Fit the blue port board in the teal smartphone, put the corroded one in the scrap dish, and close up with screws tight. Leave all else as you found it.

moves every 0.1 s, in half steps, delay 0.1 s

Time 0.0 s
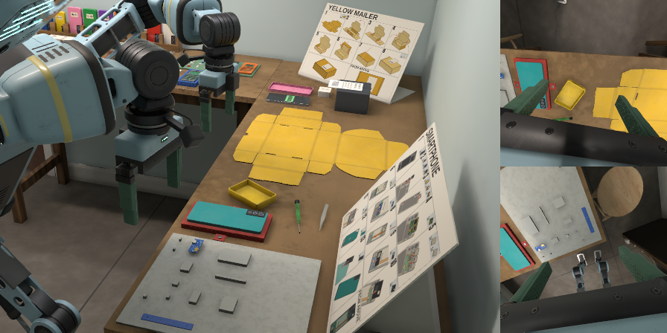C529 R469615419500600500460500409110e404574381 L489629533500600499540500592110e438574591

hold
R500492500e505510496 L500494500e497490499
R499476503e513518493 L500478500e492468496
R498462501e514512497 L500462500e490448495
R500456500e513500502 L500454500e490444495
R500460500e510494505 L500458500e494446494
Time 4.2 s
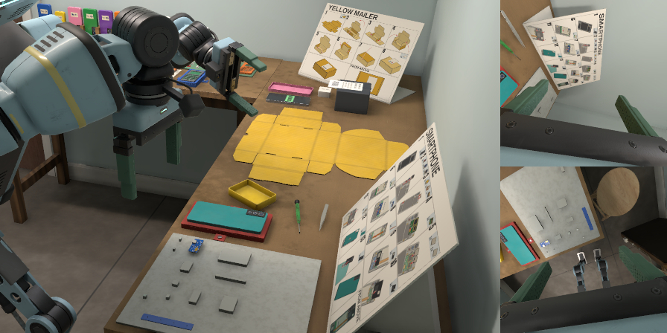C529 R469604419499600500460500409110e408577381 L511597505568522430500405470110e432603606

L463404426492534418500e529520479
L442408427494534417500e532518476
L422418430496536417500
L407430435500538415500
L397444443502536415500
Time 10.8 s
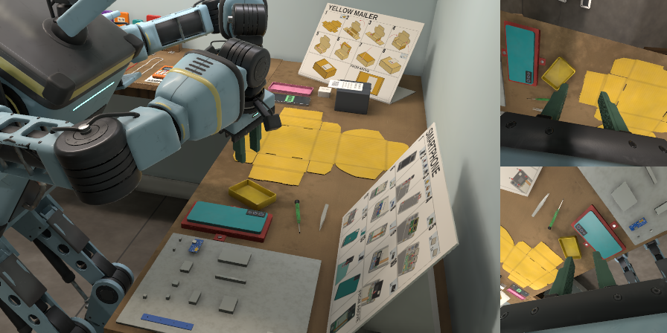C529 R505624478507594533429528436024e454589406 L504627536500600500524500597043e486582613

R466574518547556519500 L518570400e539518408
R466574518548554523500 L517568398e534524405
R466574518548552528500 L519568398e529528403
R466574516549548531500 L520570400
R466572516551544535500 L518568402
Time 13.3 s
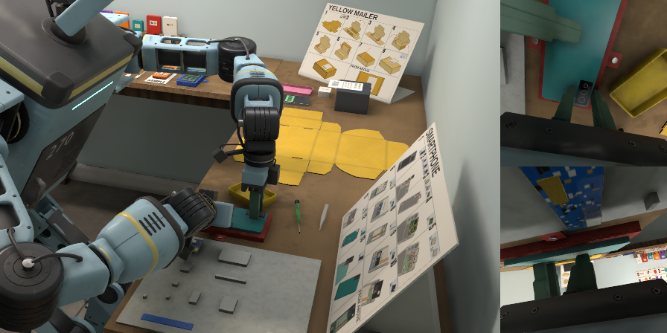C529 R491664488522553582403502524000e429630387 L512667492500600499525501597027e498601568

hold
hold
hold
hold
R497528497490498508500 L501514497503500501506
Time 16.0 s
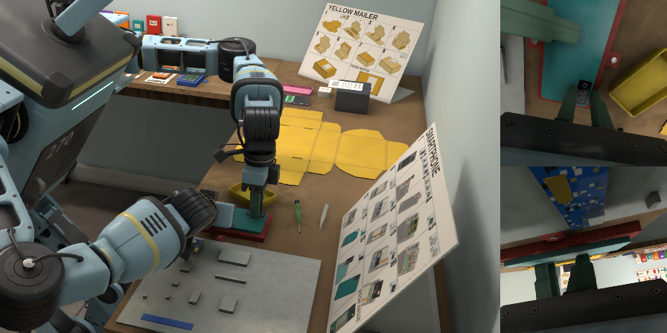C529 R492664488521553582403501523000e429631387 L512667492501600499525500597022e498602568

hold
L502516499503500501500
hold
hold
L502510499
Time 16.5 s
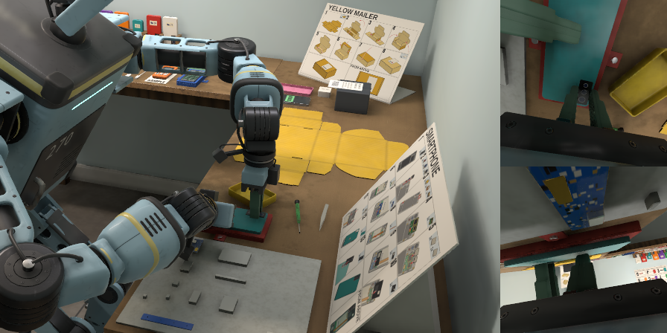C529 R491664488521553582403501523000e429631387 L512667492501600500525500597019e498601567

L502504499
L502500499
L502494499
L502488499
L502484499
L502490499
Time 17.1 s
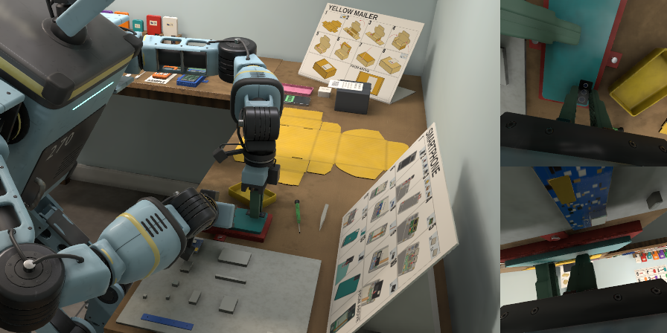C529 R492664488520553582403501523000e429631387 L512666492500600500525500597008e498601567

hold
hold
hold
R504502499500500500500
hold
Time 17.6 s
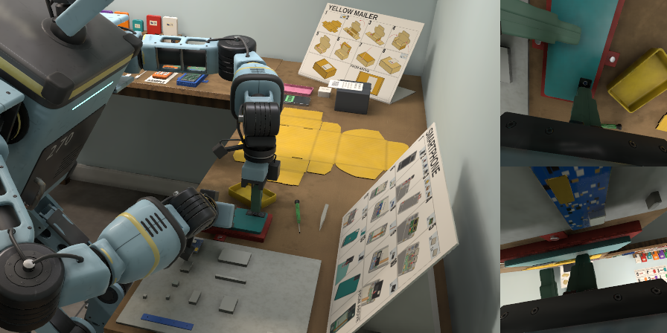C529 R492664488520553582403501523000e429631387 L512664492500600500525500597000e498600568

hold
hold
hold
R496498501496500501500 L500502500500500500527
R494494502495500504500 L500500500
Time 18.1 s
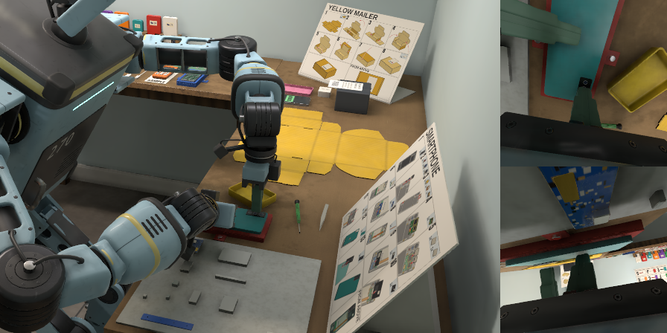C529 R492664488521553582403501524000e429631387 L512664492500600500525500597000e498600568

R494490502495500504500 L498488501
R496490501494500502500 L498476501
R496492501496500501500 L500482500
R498498501 L500494500
hold
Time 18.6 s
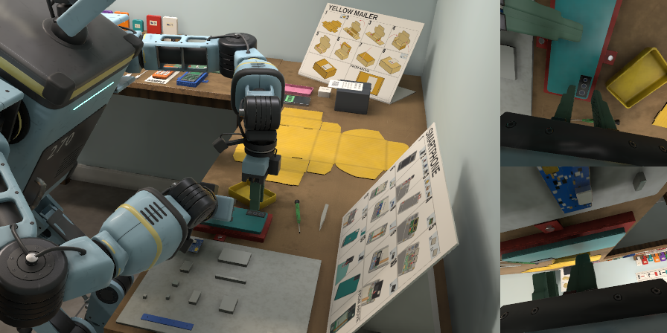C529 R491662489519557580403500524000e431628387 L512661492500600500525500597027e498598568

hold
R500506500 L500516500
R502512499502500499500 L502530499
R502516499 L502532499
R500516500 L500526500
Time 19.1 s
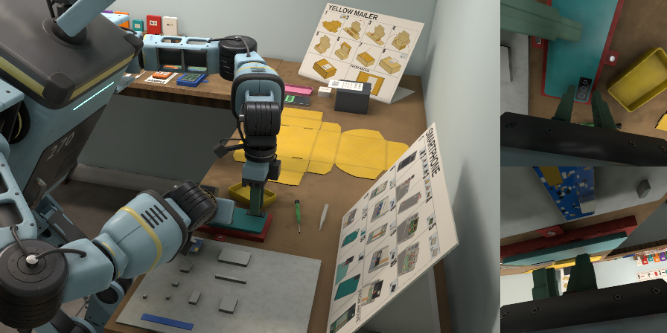C529 R491663489520556580403500524000e430629387 L512665492500600500525500597027e498600568

R499518498 L498520501
R499526496 L500514500
R499530496 L500514500
R499532496 L500514500501500502473
R499534496
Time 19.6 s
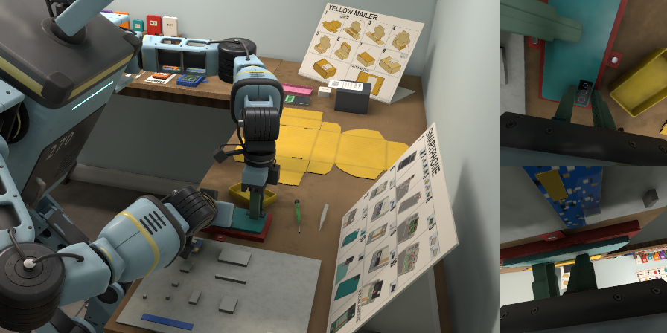C529 R491664489521554582403501524000e429631387 L512667492501600499525500597027e498602568

hold
hold
hold
hold
hold
hold
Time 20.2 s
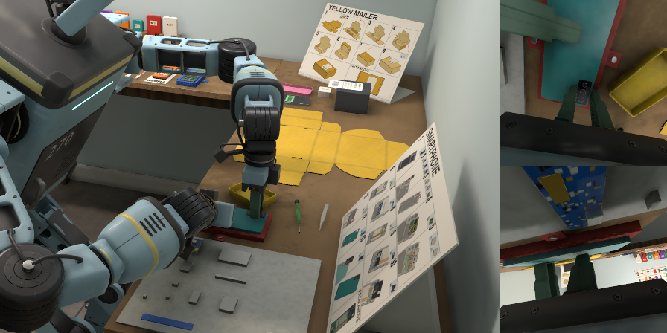C529 R491664489521553582403502524000e429631387 L512667492500600499525501597021e498602568

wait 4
L500510500
L500504500
L500498500
L500492500
L500488500
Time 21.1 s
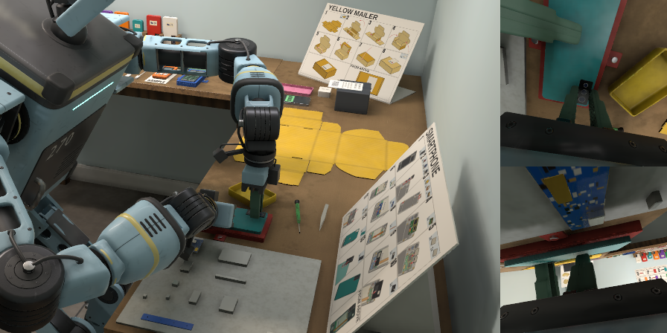C529 R492664488521553582403501524000e429631387 L512666492500600500525500597019e498602568

L500482500
hold
hold
hold
R502502499500500500500
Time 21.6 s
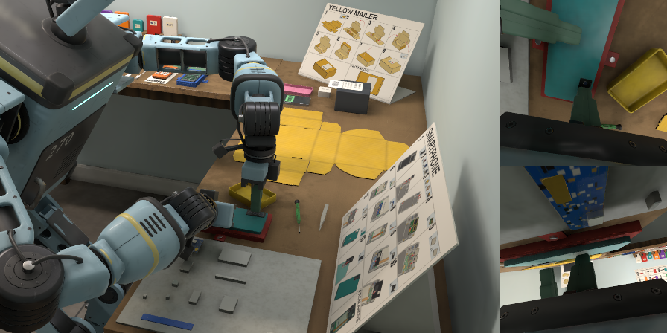C529 R492664488521553582403501524000e429631387 L512664492500600500525500597000e498600568

hold
hold
hold
hold
R500498500497500503500 L500500500500500500527
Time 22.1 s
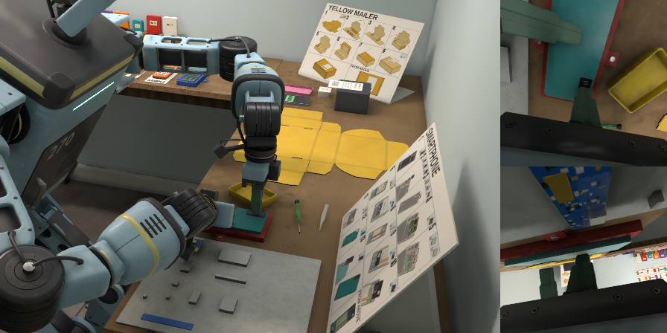C529 R492664489521552582403502524000e429631387 L512664492500600500525500597000e498600568

R497494499495500504500
R498488501494500502500 L500488500
R498490501494500502500 L500476500
R498494501 L499482498
L500496500
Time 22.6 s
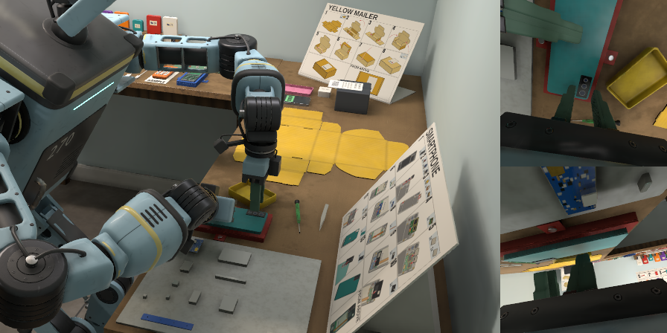C529 R491662489520556580403500524000e430629387 L512661492500600500525500597027e498599568

hold
hold
R498506501 L500516500
R498512501 L500528500
R500516500501500502500 L500532500
R500516500 L500528500
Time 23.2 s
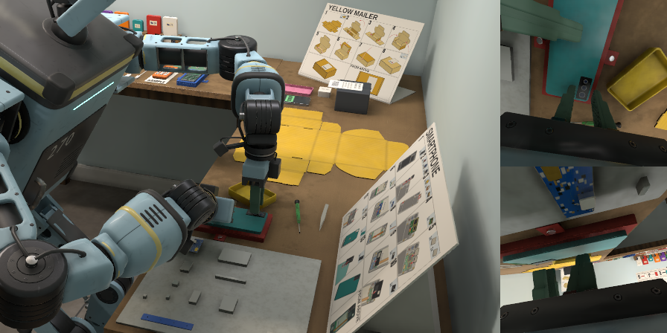C529 R491663489520556580403500524000e430630387 L512664492500600500525500597027e498601568

R499518498 L500520500
R499524496 L500514500
R498530494
R499532496 L501514502503500501473
R499534496
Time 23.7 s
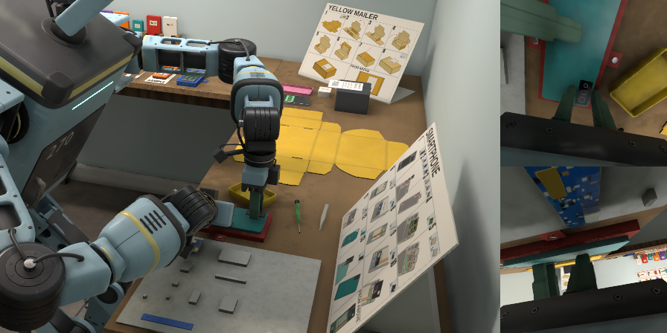C529 R491664488521554582403501524000e429631387 L512667492500600499525501597027e498602568

R499534496495500504500
hold
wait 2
L500510500
L500504500
L500498500
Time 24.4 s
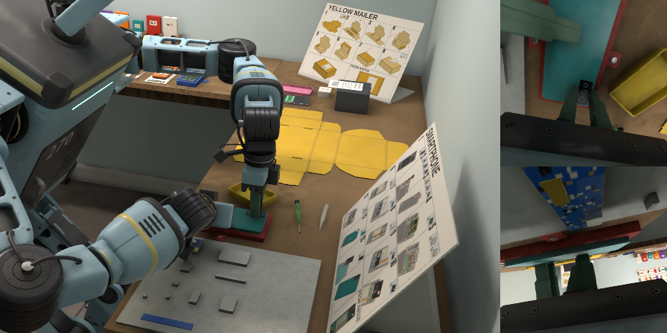C529 R491664488521553582403501524000e429631387 L512667492500600500525500597019e498602567

L500492500
L500488500
L500482500
hold
hold
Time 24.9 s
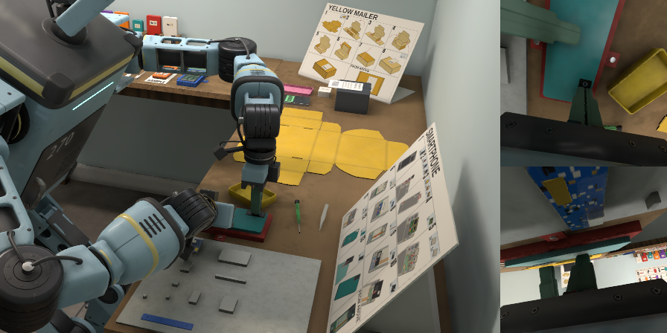C529 R492664488521553582403501524000e429631387 L511664492500600500525500597000e498601568

hold
hold
R502502499500500500500
hold
hold
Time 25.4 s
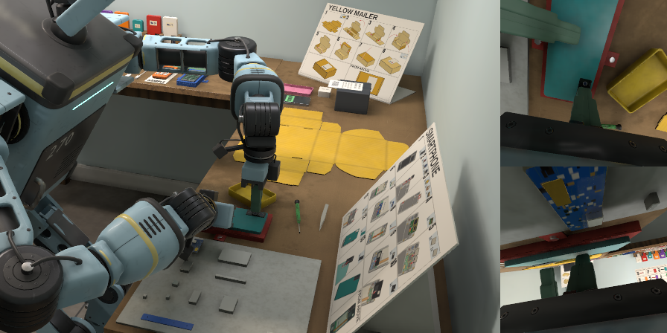C529 R491664488521552583403501524000e428632387 L512664492500600500525500597000e498601568

hold
hold
R502494499498504501500 L500502500500500500525
R506488500499510503500
R514490504497522503500
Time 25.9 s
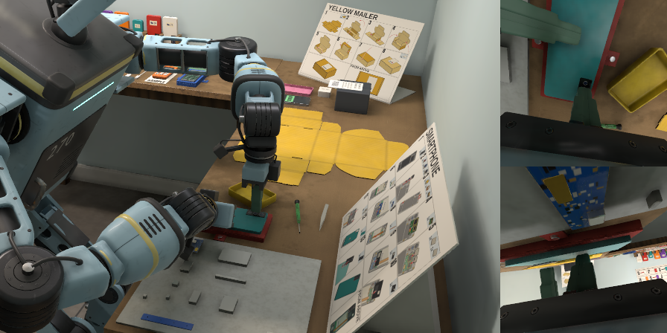C529 R492663488522553582403501525000e429631387 L512664492500600500525500597003e498601568

R522496507495534504500 L500500500
R524500508495540504500
R524500508497544503500
R525500506498544501500e497560527
R522498503500536500500
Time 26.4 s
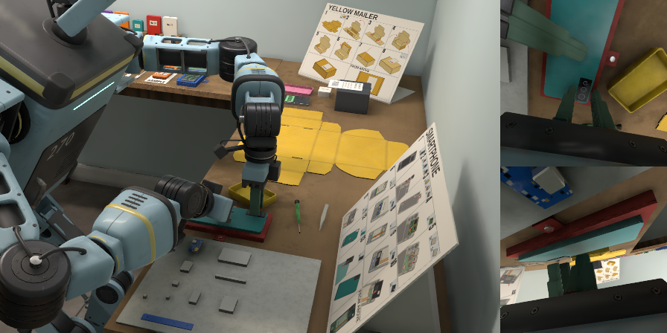C529 R497662490544557569416500554000e431631388 L512664492500600500525500597025e498601568

R515500501502526499500
R509500501
R503500501500504500500
hold
hold
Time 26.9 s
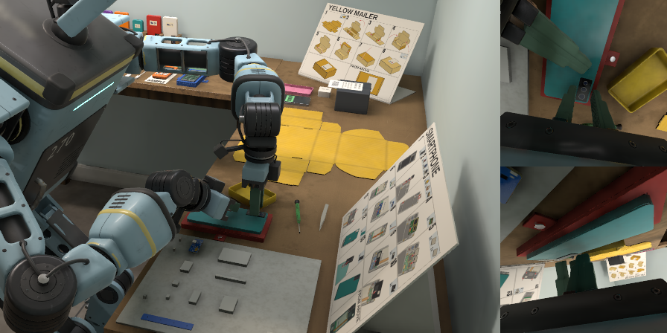C529 R501662490557556559428500569000e430640393 L512664492500600500525500597025e498601568

hold
hold
R501508497
R501514496
R499518496
R499520498 L500502500
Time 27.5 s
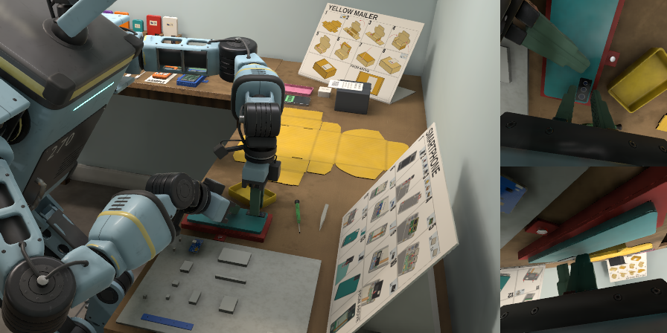C529 R501664490557556559428500569000e430640393 L512664492500600500525500597025e498601568

R499526496 L500510500
R498534494 L500520500
R498540494 L502520499
R498544494 L504516499
hold
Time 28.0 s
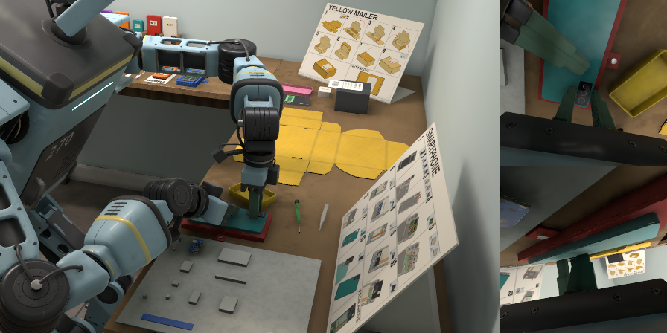C529 R501664490559553561428501569000e428642392 L511667492500600500525500597025e498602567

L504512499500500500475
R501544496
hold
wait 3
L503502501
L503492501
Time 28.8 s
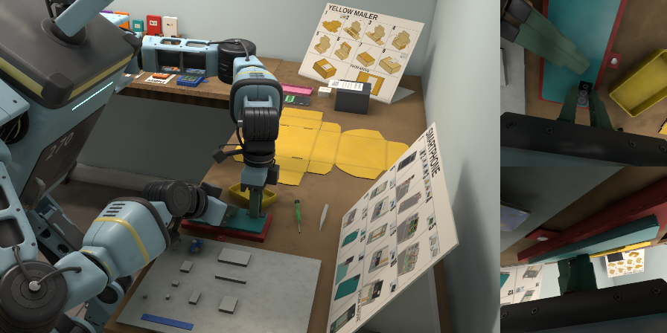C529 R501664490559552562428501569000e427643392 L511667492501600500525499597019e498602567

hold
L502490499
hold
hold
L504504499
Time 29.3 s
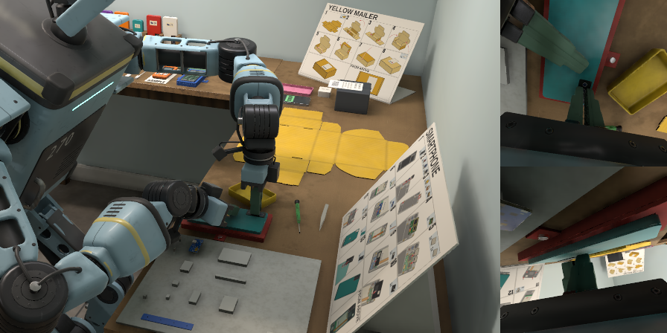C529 R501664490559552562428501569000e427643392 L511665492501600501525499597000e498601568

hold
hold
R502502499500500500500
hold
hold
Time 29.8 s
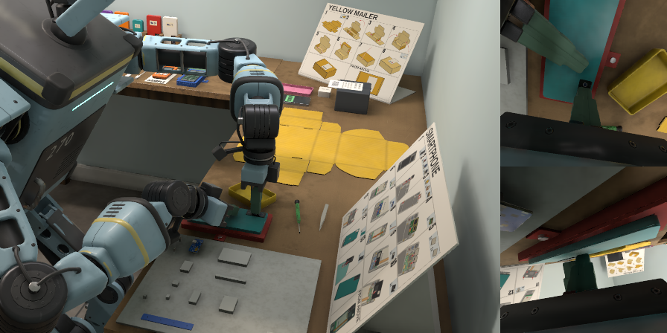C529 R501664489560551562428501569000e426643392 L512665492500600500525500597000e498602568

hold
hold
R500506500499500503500 L500502500500500500525
R500510500497500503500
R499518498496502506500 L502506499
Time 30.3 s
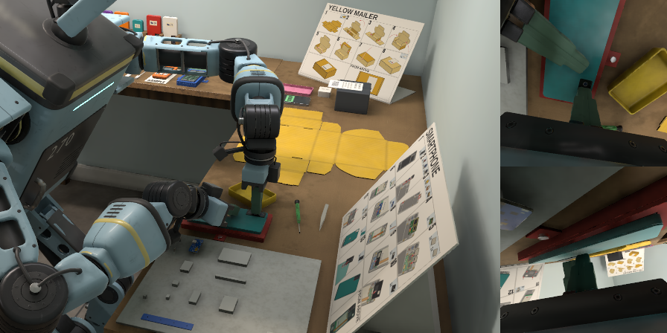C529 R501664490559551562428501569000e427643392 L512665492500600500525500597000e498601568

R499528498494502508500 L502512499
R499532496494502508500 L501518497
R499538496494502508500 L502520499
L502520499
L502524499
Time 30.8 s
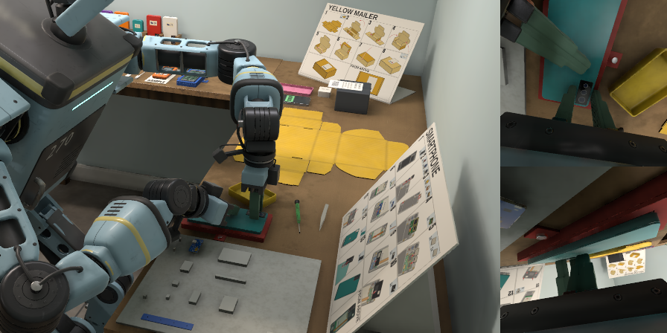C529 R501664490559553561428501569000e427643393 L512667492501600500525500597026e498602567

R500538494493500511500
L502524499501500502475
hold
R502538495494502508500
hold
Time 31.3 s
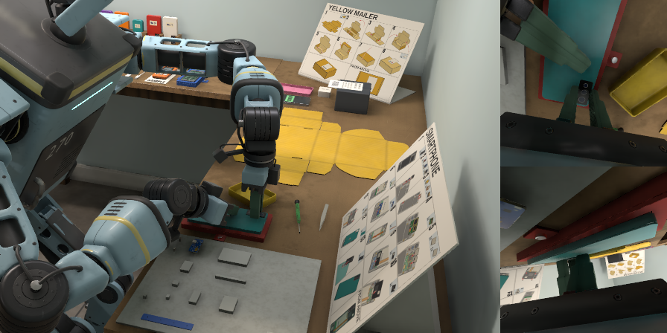C529 R501664490559553561428501569000e427643393 L512667492500600500525500597019e498603567

hold
hold
L502514499
L500506500
L500504500
hold
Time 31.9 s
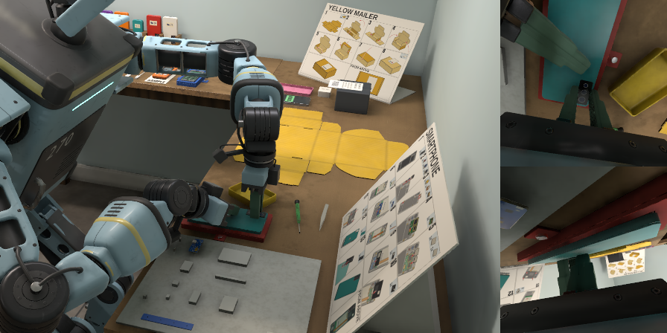C529 R501664490559552561428501569000e427643393 L512667492501600501525499597019e498602567

hold
L501502497
hold
L502500499
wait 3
L502498499
hold
hold
L502496499
hold
L502494499
hold
hold
L502504499
